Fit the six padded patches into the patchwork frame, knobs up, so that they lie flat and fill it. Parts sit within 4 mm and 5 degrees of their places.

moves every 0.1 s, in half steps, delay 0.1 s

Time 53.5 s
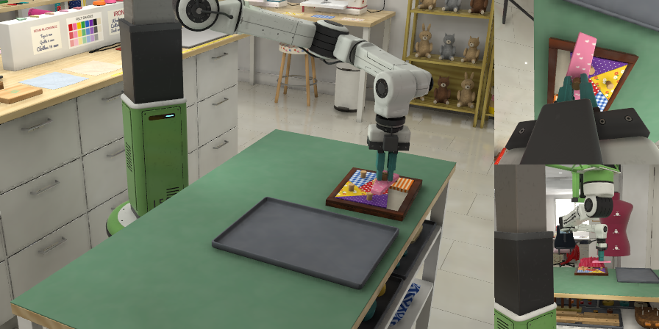C522 R586651607500600500400500506015e556580682

R546526529500486500500
R523526514
R509518505
R501510502
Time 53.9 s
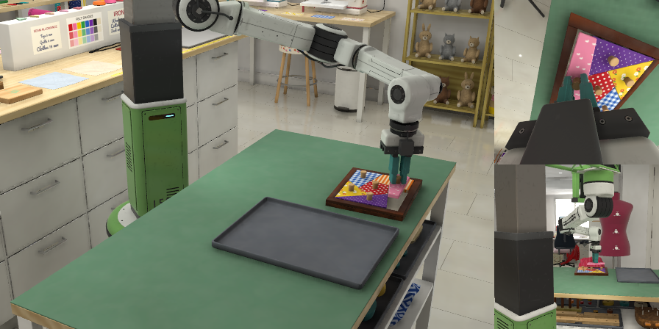C522 R594657612500600500400500497015e555583684

R500504500
hold
R500500500
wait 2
R497508499
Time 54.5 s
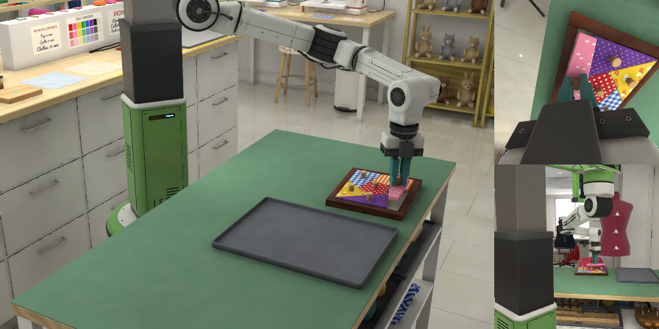C522 R594658613500600500400500497015e555584683

R497518497
R497524499
R500522500
R500518500
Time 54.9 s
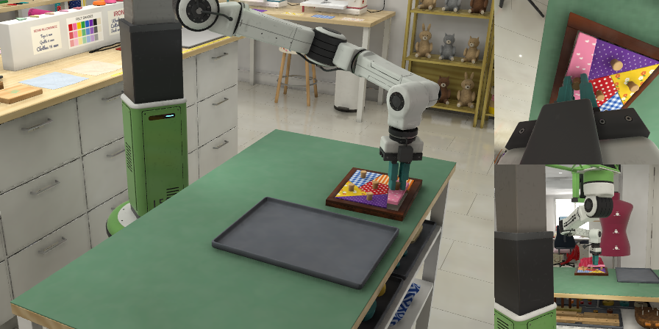C522 R594661612500600500400500497015e554586683

R499516498
R500512500
R500508500
R500504500
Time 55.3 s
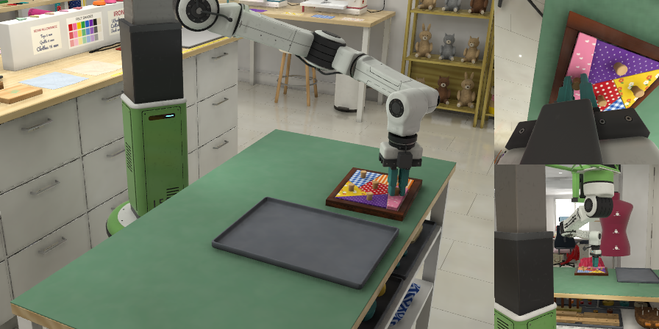C522 R594665612500600500400500497015e554588682

R500504500
hold
hold
hold
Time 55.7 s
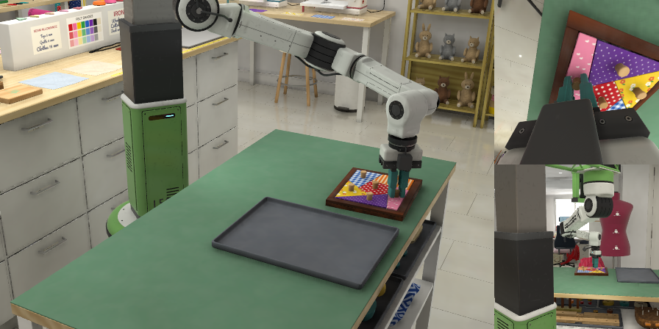C522 R594666612500600500400500497015e554588682

R498500501500498500511
hold
R500500500500500500500
hold
hold
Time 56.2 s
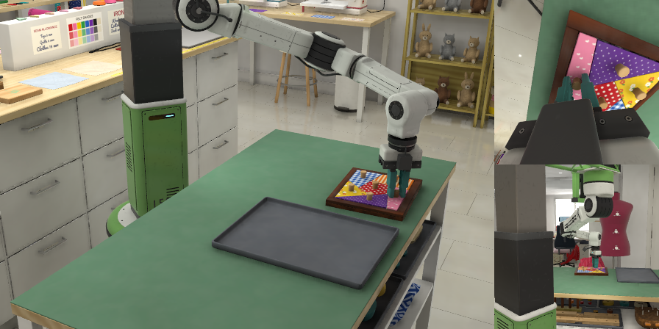C522 R594666612500600500400500496023e554588682

hold
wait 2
R500478500500500500510e505480507
R498454501500500500540
R497422508500500500540
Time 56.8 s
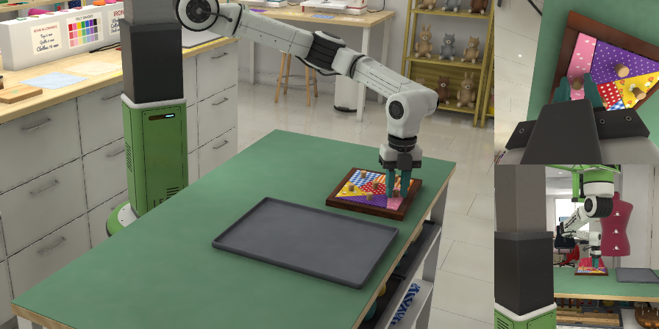C522 R594665612500600500400500496026e554587682

R492404516500500500540
R486392529500500500540
R478396541500500500540e504444557
R476410547500500500540
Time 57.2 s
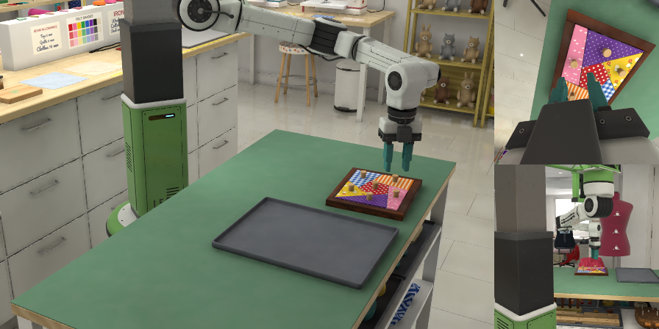C522 R592646615500600500400500496041e556578689

R476428547501500502540
R480450536501500502536
R488468524
R494484511
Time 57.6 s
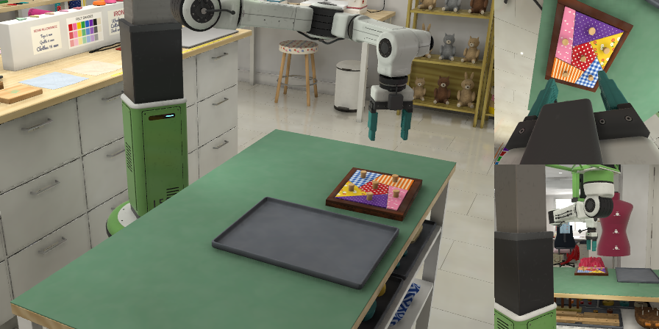C522 R588630624501600500400501496077e555570700

R497494503
hold
hold
hold
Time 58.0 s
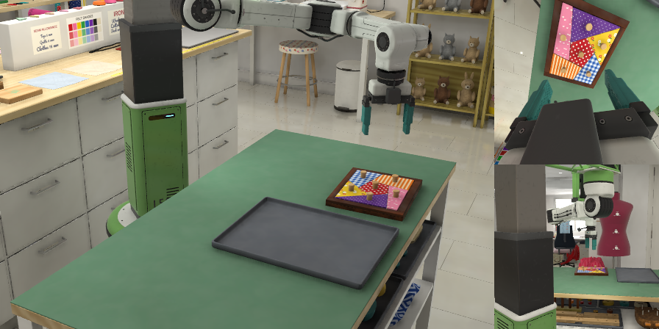C522 R587628626500600500400500496094e554569702

hold
hold
hold
hold
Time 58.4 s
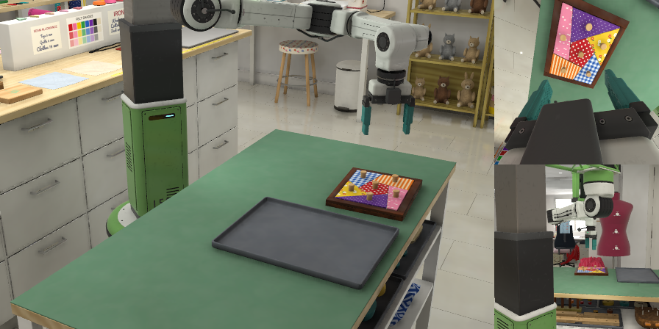C522 R587628626500600500400500496094e554569702

hold
hold
hold
hold
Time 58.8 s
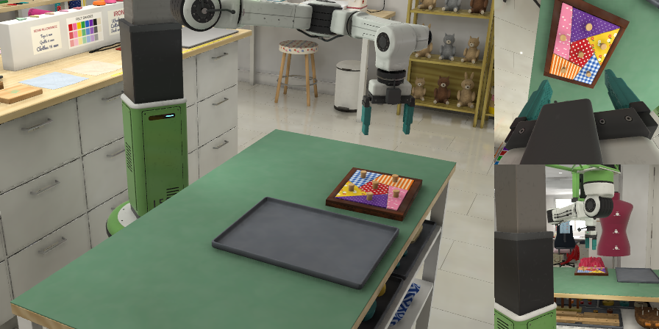C522 R587628626500600500400500496094e554569702

done
